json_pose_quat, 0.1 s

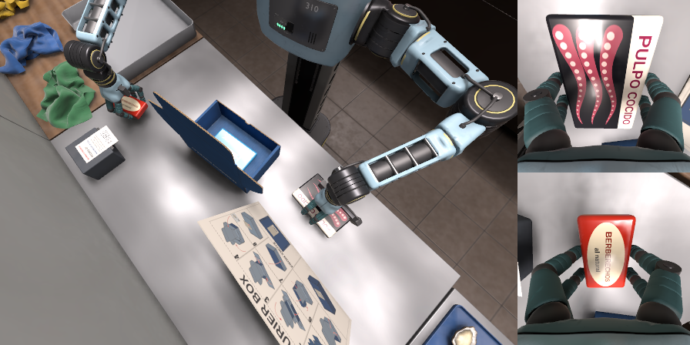R 542 -382 881, 1 0 -100, -99 -13 -1, 56, tips 19 -33 131, 19 39 131, -19 39 131, -19 -34 131. L 472 332 860, 0 0 -100, 95 -32 0, 107, tips 19 62 132, 19 -61 132, -19 -61 132, -19 61 132. Base. Camera 680 253 1577, -24 -19 -95, -55 83 -2
{"right": {"position": [0.542, -0.382, 0.881], "rotation": [0.001, -0.752, 0.659, -0.004], "gripper": 0.056, "thumb": [0.019, -0.033, 0.131], "index": [0.019, 0.039, 0.131], "middle": [-0.019, 0.039, 0.131], "ring": [-0.019, -0.034, 0.131]}, "left": {"position": [0.472, 0.332, 0.860], "rotation": [0.001, -0.813, -0.583, 0.000], "gripper": 0.107, "thumb": [0.019, 0.062, 0.132], "index": [0.019, -0.061, 0.132], "middle": [-0.019, -0.061, 0.132], "ring": [-0.019, 0.061, 0.132]}, "base": [0.000, 0.000, 0.000]}

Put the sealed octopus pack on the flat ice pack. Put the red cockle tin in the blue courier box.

{"right": {"position": [0.482, -0.338, 0.913], "rotation": [-0.001, -0.726, 0.688, 0.000], "gripper": 0.042, "thumb": [0.019, -0.020, 0.128], "index": [0.019, 0.017, 0.128], "middle": [-0.019, 0.017, 0.128], "ring": [-0.019, -0.013, 0.126]}, "left": {"position": [0.461, 0.287, 0.903], "rotation": [0.001, -0.805, -0.594, 0.001], "gripper": 0.092, "thumb": [0.019, 0.049, 0.135], "index": [0.019, -0.038, 0.136], "middle": [-0.019, -0.039, 0.136], "ring": [-0.019, 0.039, 0.135]}}
